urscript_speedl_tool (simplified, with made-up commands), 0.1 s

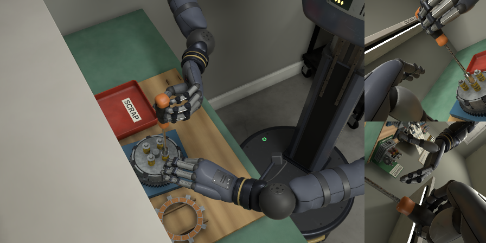R -44 834 607, -79 -3 -62, 62 0 -79, 26, tips 14 28 124, 20 68 126, 4 69 126, -14 69 122, -28 64 109. L 13 932 487, -56 78 26, 71 62 -33, 96, tips 15 12 123, 21 -106 124, 4 -106 125, -13 -107 122, -28 -104 102. Base. Camera 1117, 0 82 57, 100 0 0

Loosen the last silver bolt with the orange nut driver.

right: speedl(in_tool([-0.001, -0.004, -0.003, -0.68, -0.03, 0.02]), a=5)
right: rq_move(226)
right: set_thumb([-0.005, -0.010, 0.007])
right: set_index([0.000, 0.000, 0.000])
right: set_middle([0.000, 0.000, 0.000])
right: set_ring([0.000, 0.000, 0.000])
right: set_little([0.000, 0.000, 0.000])
left: speedl(in_tool([0.000, 0.000, 0.000, 0.00, 0.00, 0.00]), a=5)
left: rq_move(0)
left: set_thumb([0.000, 0.000, 0.000])
left: set_index([0.000, 0.000, 0.000])
left: set_middle([0.000, 0.000, 0.000])
left: set_ring([0.000, 0.000, 0.000])
left: set_little([0.000, 0.000, 0.000])
set_base([0.000, 0.000, 0.00])
